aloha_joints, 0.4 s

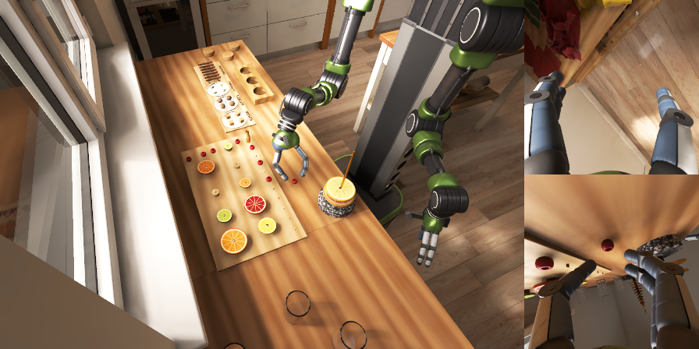R joints -25 9 109 -2 -69 -110, 552 84 882, 14 70 -70, -89 39 22, 40, tips 0 -31 146, 12 26 147, -12 26 147. L joints 48 -14 115 -10 -112 -15, 289 477 718, 31 34 -89, -76 -47 -45, 126, tips 0 75 145, 12 -74 147, -12 -74 147. Torso joints 555. Base. Camera 956 526 1640, -33 -52 -79, -84 54 0
[0.838, -0.250, 2.001, -0.172, -1.947, -0.265, 1.00, 0.000, 0.075, 0.145, 0.012, -0.074, 0.147, -0.012, -0.074, 0.147, -0.436, 0.150, 1.895, -0.033, -1.213, -1.925, 0.31, 0.000, -0.031, 0.146, 0.012, 0.026, 0.147, -0.012, 0.026, 0.147, 0.555, 0.000, 0.000, 0.000]

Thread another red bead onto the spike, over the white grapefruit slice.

[0.838, -0.251, 2.000, -0.172, -1.946, -0.266, 1.00, 0.000, 0.075, 0.145, 0.012, -0.074, 0.147, -0.012, -0.074, 0.147, -0.491, 0.266, 1.834, -0.101, -1.352, -2.226, 0.29, 0.000, -0.028, 0.146, 0.012, 0.026, 0.147, -0.012, 0.026, 0.147, 0.555, 0.000, 0.000, 0.000]
